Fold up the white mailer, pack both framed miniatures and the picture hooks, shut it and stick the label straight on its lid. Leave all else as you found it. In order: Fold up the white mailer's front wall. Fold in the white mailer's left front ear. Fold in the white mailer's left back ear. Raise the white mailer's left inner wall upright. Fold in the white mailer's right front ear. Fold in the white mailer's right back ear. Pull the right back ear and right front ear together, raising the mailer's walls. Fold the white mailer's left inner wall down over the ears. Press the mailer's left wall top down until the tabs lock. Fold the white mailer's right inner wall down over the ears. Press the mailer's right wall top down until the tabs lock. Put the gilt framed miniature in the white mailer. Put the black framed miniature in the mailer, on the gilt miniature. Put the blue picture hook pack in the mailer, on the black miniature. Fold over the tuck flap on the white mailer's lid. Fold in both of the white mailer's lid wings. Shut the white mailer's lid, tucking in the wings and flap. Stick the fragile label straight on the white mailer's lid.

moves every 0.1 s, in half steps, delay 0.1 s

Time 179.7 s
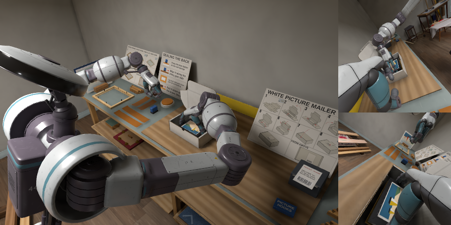C534 R512720527500600500433500574119t521475645i530639649m506639650e539663398 L460687566507600494422509563016t524467633i526416635m508446593e335646550

R500508500
hold
hold
R500504500t501529508i500482505m500490502
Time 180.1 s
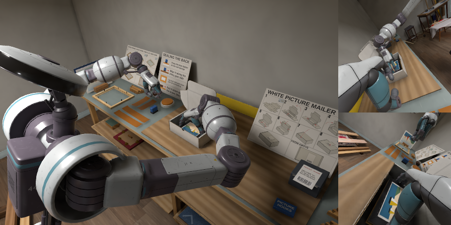C534 R512721527500600501433499574119t521475645i530639649m506639650e538664397 L460687566507600494422509563016t524467633i526416635m508446593e335646550

Rt498508503i500494502m500497501
Rt500499500i500501500m500501500
hold
Rt500500499i500500499m500500499
Rt500499499m500500499
